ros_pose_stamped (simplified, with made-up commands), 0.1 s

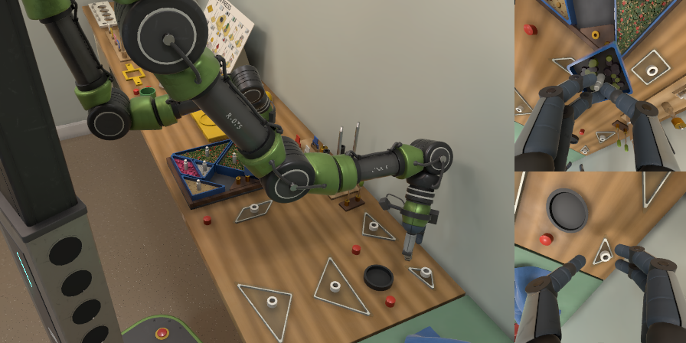R 541 -472 903, 12 -3 -99, 92 37 10, 40, tips 0 -29 146, 12 28 147, -12 28 146. L 490 6 943, -11 -9 -99, 96 27 -13, 0, tips 0 8 144, 12 -13 147, -12 0 144. Base. Camera -276 -827 1774, 53 58 -62, 74 -67 0
right_pose: {position: {x: 0.5413, y: -0.4718, z: 0.9029}, orientation: {x: 0.560, y: 0.826, z: 0.022, w: 0.059}}
right_gripper: {position: 0.0397}
right_thumb: {thumb_x: 0.0000, thumb_y: -0.0289, thumb_z: 0.1455}
right_index: {index_x: 0.0115, index_y: 0.0278, index_z: 0.1468}
right_middle: {middle_x: -0.0115, middle_y: 0.0279, middle_z: 0.1464}
left_pose: {position: {x: 0.4897, y: 0.0058, z: 0.9433}, orientation: {x: -0.603, y: -0.795, z: 0.066, w: 0.016}}
left_gripper: {position: 0.0000}
left_thumb: {thumb_x: 0.0000, thumb_y: 0.0081, thumb_z: 0.1442}
left_index: {index_x: 0.0115, index_y: -0.0128, index_z: 0.1469}
left_middle: {middle_x: -0.0115, middle_y: 0.0005, middle_z: 0.1444}
base: {forward: 0.0000, left: 0.0000, turn_left: 0.000}

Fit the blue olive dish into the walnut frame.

right_pose: {position: {x: 0.5336, y: -0.4759, z: 0.9042}, orientation: {x: 0.413, y: 0.910, z: 0.014, w: 0.023}}
right_gripper: {position: 0.0398}
right_thumb: {thumb_x: 0.0000, thumb_y: -0.0290, thumb_z: 0.1455}
right_index: {index_x: 0.0115, index_y: 0.0284, index_z: 0.1468}
right_middle: {middle_x: -0.0115, middle_y: 0.0276, middle_z: 0.1463}
left_pose: {position: {x: 0.4473, y: 0.0647, z: 0.9399}, orientation: {x: -0.680, y: -0.730, z: 0.066, w: 0.033}}
left_thumb: {thumb_x: 0.0000, thumb_y: -0.0013, thumb_z: 0.1396}
left_index: {index_x: 0.0115, index_y: -0.0005, index_z: 0.1419}
left_middle: {middle_x: -0.0115, middle_y: 0.0057, middle_z: 0.1420}
base: {forward: 0.0001, left: -0.0001, turn_left: 0.000}
